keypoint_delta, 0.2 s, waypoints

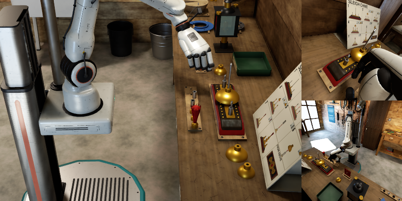R 223 930 1606, 19 98 9, 46 -1 -89, 15, tips 24 41 154, 25 92 156, 9 62 105, -14 57 94, -30 56 84. Base. Camera 1040, -1 57 82, 100 1 0

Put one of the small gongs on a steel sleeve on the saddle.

R492501513535492503525492508t500500500i500500500m500500500r500500500l500500500 B500500500
